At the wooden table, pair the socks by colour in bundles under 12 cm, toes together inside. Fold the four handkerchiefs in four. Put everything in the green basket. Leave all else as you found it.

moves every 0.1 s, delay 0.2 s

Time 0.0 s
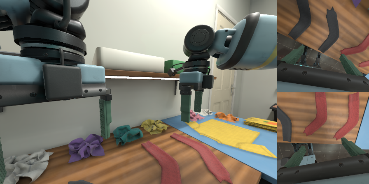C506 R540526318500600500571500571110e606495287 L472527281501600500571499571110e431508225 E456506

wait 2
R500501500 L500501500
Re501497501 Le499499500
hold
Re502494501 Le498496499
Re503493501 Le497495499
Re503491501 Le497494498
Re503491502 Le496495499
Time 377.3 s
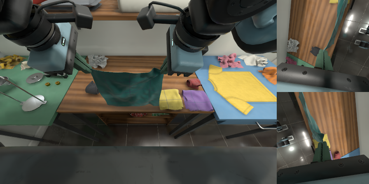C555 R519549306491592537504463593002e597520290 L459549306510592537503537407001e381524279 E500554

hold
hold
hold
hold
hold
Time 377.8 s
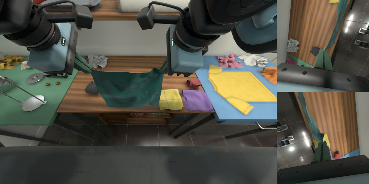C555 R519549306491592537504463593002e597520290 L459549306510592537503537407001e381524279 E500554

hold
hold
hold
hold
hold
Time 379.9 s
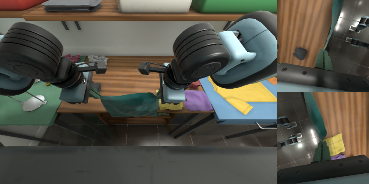C555 R519578298490597522503478598002e601534290 L459578299511597522503521402001e377540277 E500554

R501524505 L500524504
R501524508 L499524508
R500524512502500500500 L499524513501500500500e501508499
R500522517503500500500 L500523517502500500500
R500521520503500500500 L500521520503500500500
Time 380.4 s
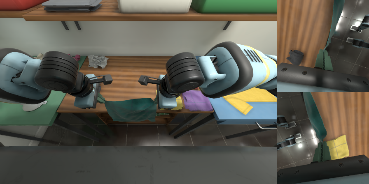C555 R519592302490597522503478597002e601543290 L459592302511597521503521402001e377547276 E500554

R500517521502500500500 L500517520503500500500
R500514521503500500500 L500513521503500500500
R501511522503500500500 L500510523503500500500
R500508524503500500500 L499509524503500500500
R500507526504501500500 L499507525503499500500
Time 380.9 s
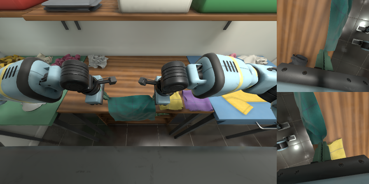C555 R519601314490596527503473596002e601548290 L459601314511596527503526404001e379551277 E500554

R500506527504501500500 L500506527504499500500
R500504528504500500500 L501504528504500500500
R500503527504500500500 L500503528504500500500
R500501527504500500500 L499501528504499500500
R501500527504500500500 L499500527504499500500e507497506
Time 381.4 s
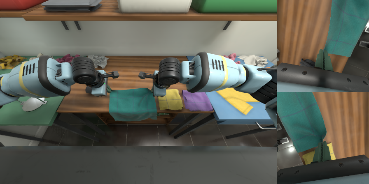C555 R519604329490594534504466594002e598549291 L459604329510594533503533406001e382553280 E500554

R501499527504501501500 L500499527504500500500
R500499527504501500500 L500498527504500500500
R499498527504500500500 L500498527504500500500
R500498528504500500500 L500498527504499500500
R501498527504501500500e492498504 L500498527504499500500
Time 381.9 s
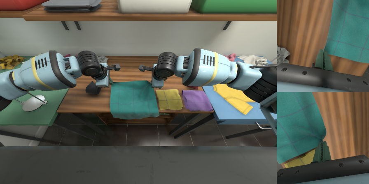C555 R519603344490591540504460592002e595550292 L459604344510591539504539408001e386553283 E500554

R500499526504501500500e492496504 L500499527504500500500
R500498524504500500500 L500499524504500500500
R500499521503500500500 L499499520503500500500
R500499516502500500500 L500499515502500500500
R500500510 L500499511
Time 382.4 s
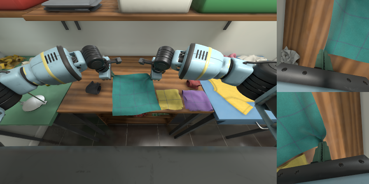C555 R519603358491588546505454589002e591549294 L459603358510589545505545411001e391553287 E500554

R500500505501500500500 L500500506501499500500
L500500501
L500500499501500500500
hold
hold
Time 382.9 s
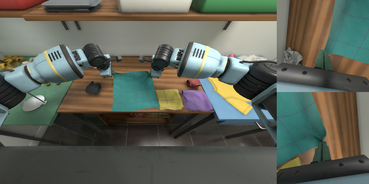C555 R519603360491588547505453588002e590549295 L459602361510588547505547412001e392553287 E500554

R499500500 L499501503
R497500501 L497501506
R495500502 L496501509
R495501502 L495500512
R495501501 L495500512
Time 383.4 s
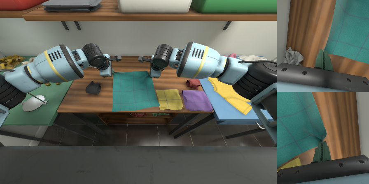C555 R518603361491588547505453588002e588549295 L458603363510588547505547412001e393554288 E500554

R495501501 L495500511
R496500501 L496501508
R497500501 L497501506
L499500503
hold
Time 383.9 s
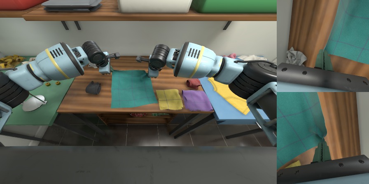C555 R515603361491588547505453588002e586550296 L455603368510588547505547412001e394554288 E500554

hold
hold
R500498499 L500497496499500501500
R500495498499500500500 L500493492e497492500
R500493496498499500500 L500490488498499500500
R500492494498499500500 L500488485
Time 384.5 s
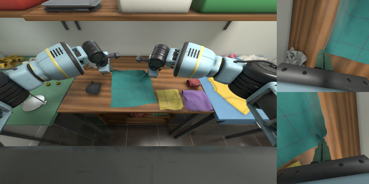C555 R515602361491588547505453588002e586549296 L455602367509588546505546411001e394552288 E500554

R501492492498498500500 L499488482498499500500
R501492491498498500500 L499489480498498500500
R501492490499498500500 L501491479499498500500
R501493490500498500500 L502493478500498500500
R502495488500498500500 L502494477500498500500
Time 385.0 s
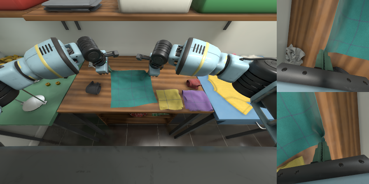C555 R516598357489589544502456590002e589547295 L455596358508590544507543410001e389549286 E500554

R502496486500498500500 L503494477500498500500
R502496485500497500500 L504496477500498500500
R502498485 L504498477499497500500
R502501484500498500500e509497497 L504501477e496497497
R502503482 L504503477500498500500
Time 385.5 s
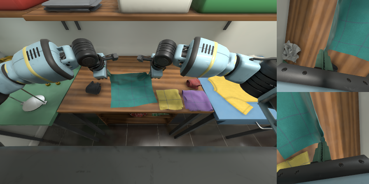C555 R517595350487589543498456590002e594546293 L457593345506589545511544411001e385549283 E500554

R502505480500498500500 L503506478501498501500
R503508480 L503509478
R503511480501499500500 L503511478501499500500
R502511480502499500500 L503512479
R502512481 L503513480501499500500
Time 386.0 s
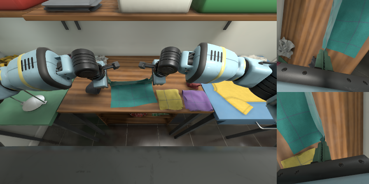C555 R518598339486589544496456589002e599547291 L458596333504589545513545412001e383551281 E500554

R502512483501500500500 L502513482502499500500
R502513485502500501500 L502515483502499500500
R502514486502500501500 L502515484502499500500
R502516487502500500500 L502517485502500501500
R501516488503500500500 L502518486503500501500
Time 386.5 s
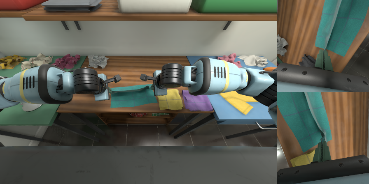C555 R519605330485587547495452588002e603552288 L460603322503587548515547413001e382556279 E500554

R501515489503500500500e503507497 L502517488503500500500
R501514492502500500500 L501516490502500500500
R501511494502500500500 L501513494e501505499
R501508496 L501509496501500500500
R500504498 L500504498
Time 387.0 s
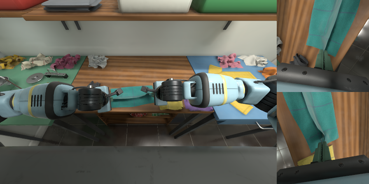C555 R520613324485585551496448585002e604557286 L461612316503585552515551416001e382561278 E500554

hold
L500500500
hold
hold
hold
hold
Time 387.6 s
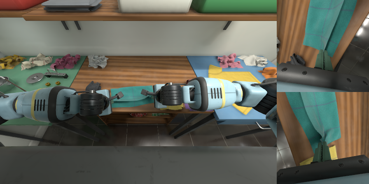C555 R520614323485585551496448585002e604558286 L461614315503585553515552416001e382562278 E500554

hold
R501502498501500501500 L500503497501500500500
R501504496502500501500 L500505495502499500500
R501505495 L500506494502499501500
R501505496502500500500 L500506493502500501500
R501506496 L500506493502500500500
R501505495501500500500 L500506494502499500500
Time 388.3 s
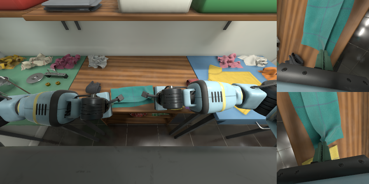C555 R520616322484583554496445584002e605560285 L461617312502583555515555418001e383564277 E500554

R501503497501500500500
hold
hold
L500500500
hold
hold
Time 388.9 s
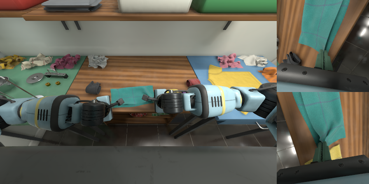C555 R521618320485582555496444583002e605561284 L461618311501582557516556419001e383566277 E500554

R500499502500500500514 L500499501500500500515
R500498503 L500498503
R499497503 L499498504
R499498503 L499498503
R500499502
L500500501
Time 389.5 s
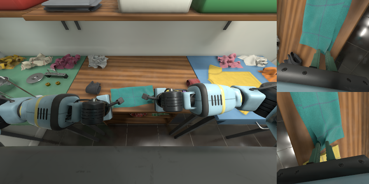C555 R520617322485582555496444583016e605560285 L461617312501582557516556419016e383565277 E500554

hold
R500500500 L500500500
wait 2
R501499494 L501499494
R502498487 L502498487
R502495484 L502495484
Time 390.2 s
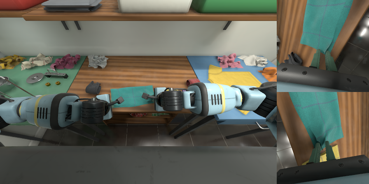C555 R521617322485582555496444583016e605560284 L461617312501582557516556419016e383565277 E500554

R502492484 L502492484
R501486488 L502486487
R501482492 L502482491e502491506
R501483495 L501482495
R500486497e500490503 L500486498
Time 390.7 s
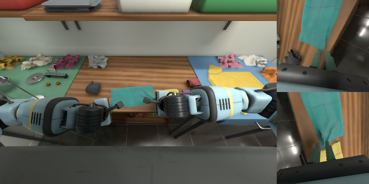C555 R521612314484582555496444583016e607559284 L462612304501582557516556419016e383564278 E500554

R500492499 L500493500
L500498500
hold
hold
R498499501499503501500 L500499501
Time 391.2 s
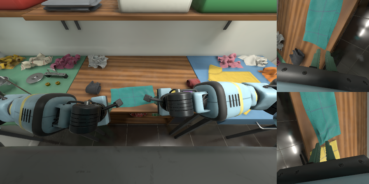C555 R522607313484582555496444583016e607556284 L462607303501582557516556419016e384562279 E500554

R496498502497505502503 L500498502
R495497503496507503500 L500497503
R494496504495509504506 L500497503
R493496504494510504500 L499496504
R491496504493511504503 L498495504
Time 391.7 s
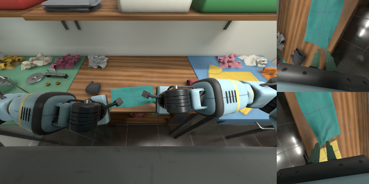C555 R520605314486585551507449586022e604556286 L462606304501582557516556419016e384561279 E500554

R491497504493512504500 L498495505
R492497504494512503500 L498496505
R492498504494512503500 L498496505
R491499504494512504505 L497495506
R491499505494512504500 L497495506
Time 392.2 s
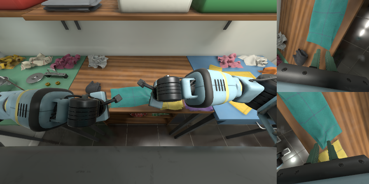C555 R515604316491590543530461587025e597557290 L461603307501582557516556419016e383559279 E500554

R492499505494512503503e488499505 L497496506
R491499505495511503500 L497496506
R491499505495512503503 L497495507
R491500504494512503500 L497496507
R491499504494512503500 L496496507
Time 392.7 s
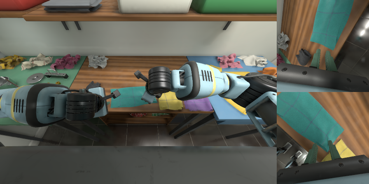C555 R510604319494594534552474581036e590559293 L459601311501582557516556419016e381557278 E500554

R491500504495512502500 L496495507
R491501504495512502505 L496495507
R491501505495512502500 L496496507
R490501505494513501504 L496496507
R489501505494514501500 L494495508
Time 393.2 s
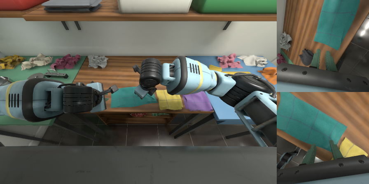C555 R505604321497597525570484569041e582561295 L457599314501582557516556419016e379555277 E500554

R489501505494514502503 L492494509
R488502506494516502500 L492494510
R487503507494517501504e480500504 L491494511
R487504506494516501500 L490494511
R487504506494516501503 L489494511
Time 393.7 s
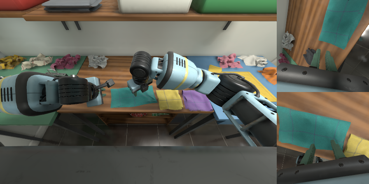C555 R499605324500599513588494547052e572562296 L453596320501582557516556419016e376553274 E500554

R488505506494515501500 L489494511
R489506505495514501504 L489495511e493492494
R490507504496512501500 L490496511
R492508504497510500503 L490497510
R495509503498506500500 L492498508
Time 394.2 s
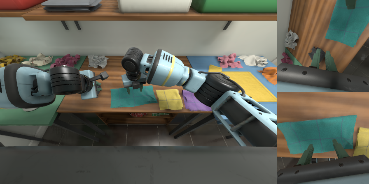C555 R492607327500600503598499522059e562563297 L447593326501582557516556419016e372549271 E500554

R496510501498504501500 L493498507
R499515501 L494499506
R500518501500500500500 L496500504
R500518500 L498500502
R500513499 L498500501
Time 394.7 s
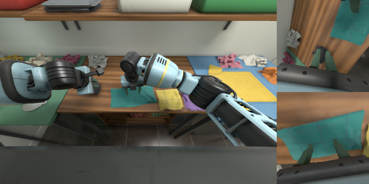C555 R491615328500600499599500515062e560567295 L443592329501582557516556419016e371549269 E500554

R500507500 L499500501
R500502500
hold
hold
hold
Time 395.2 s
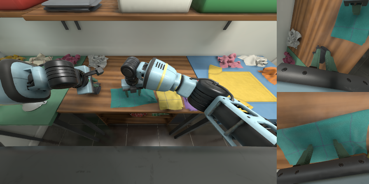C555 R491618328500600500599500515062e560568295 L443592330501582557516556419016e371549269 E500554

R500502500
R500503500
R500504500
R500504500
R500504500
R500503500
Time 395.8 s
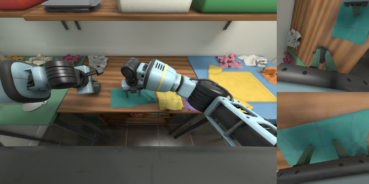C555 R491620328500600500599500515062e559569295 L443592330501582557516556419016e371549269 E500554

R500504500
hold
hold
R500504500500500499494
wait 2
R501503500
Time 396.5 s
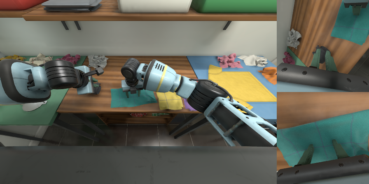C555 R490620328500600500599500515056e559569295 L443592330501582557516556419016e371549269 E500554

R501503500500500499495
hold
R501504500500500499494
hold
R501504500500500499495
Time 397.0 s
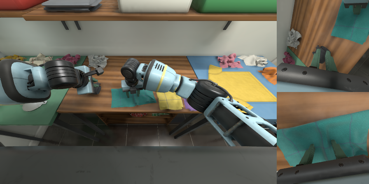C555 R490620328500600500599500515045e559569295 L443592330501582557516556419016e371549269 E500554

hold
R501503500500501499494
hold
R501504500
hold
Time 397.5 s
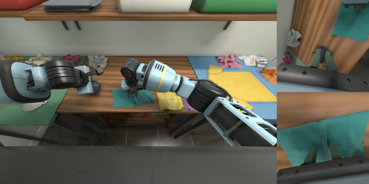C555 R490620328500600500599500515035e559569295 L443592330501582557516556419016e371549269 E500554

R501504500500500500494
hold
R501504500500500499494
hold
R500503500499500499494
hold
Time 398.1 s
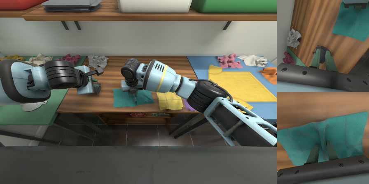C555 R490620328500600500599500515024e559569295 L443592330501582557516556419016e371549269 E500554

R500504500500500500494
hold
hold
hold
R500503499500500500493
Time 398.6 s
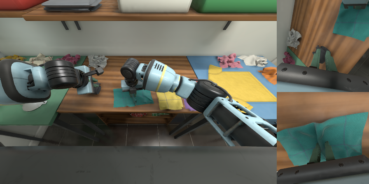C555 R490620329500600500599500515014e559569295 L443592330501582557516556419016e371549269 E500554

R500503499500500500493
hold
R500504500
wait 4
R500503499
hold
hold
R500504500
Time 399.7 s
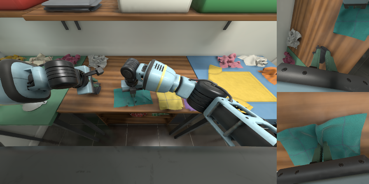C555 R490620328500600500599500515005e559570295 L443592330501582557516556419016e371549269 E500554

hold
hold
hold
hold
R500503499
hold
hold
R500504500
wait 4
R500503500
hold
hold
R500504499
hold
hold
hold
R500503500
hold
R500504500
hold
hold
hold
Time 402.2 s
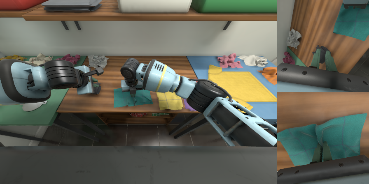C555 R490620328500600500599500515005e559570295 L443592330501582557516556419016e371549269 E500554

R500503499
hold
R500504500
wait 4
R500503500
hold
hold
R500504499
hold
hold
hold
R500503500
hold
hold
R500499499
R500493499
R501485500500500500495
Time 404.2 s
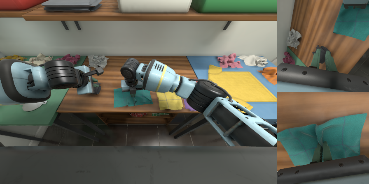C555 R490620328500600500599500515004e559570294 L443592330501582557516556419016e371549269 E500554

R501479500
R501477500
R501476500499499499500
R501474500
R501474500
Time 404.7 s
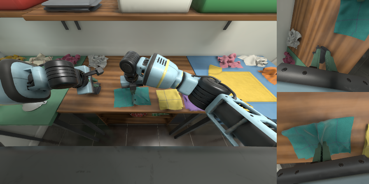C555 R490609328500600500599500515002e559565296 L443592330501582557516556419016e371549269 E500554

R501474500e503480505
R501475500e505474506
R502475501e505473506
R502476501e505475504
R502477502e502480503
